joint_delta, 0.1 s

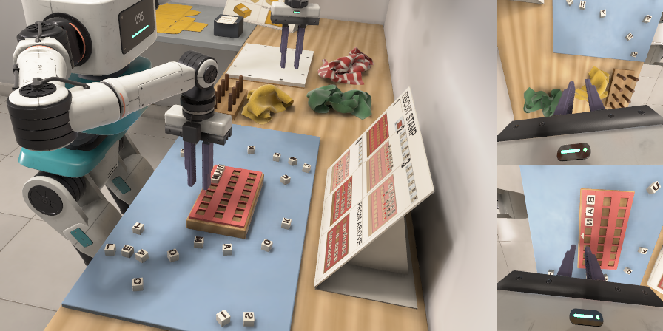R joints 93 63 -93 125 -89 89 -21, 369 -251 85, 0 0 -100, 99 -12 0, 23. L joints 114 40 -103 88 -72 94 -31, 502 226 202, 0 0 -100, -97 -23 0, 27. Torso joints 293. Base. Camera 602 -1035 664, -13 83 -55, 98 19 5

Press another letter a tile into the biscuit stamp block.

R495598506522496509464500 B500500500
